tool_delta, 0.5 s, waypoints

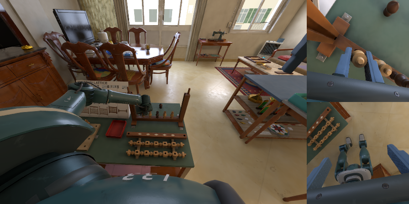R 305 71 156, 0 100 0, 86 0 -51, 110. L -77 566 531, -14 91 40, 95 1 31, 25. Base. Head 31 41. Camera 661, 0 65 76, 100 0 0

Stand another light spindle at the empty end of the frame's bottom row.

R500501500 L505499509499500501490 B500500500
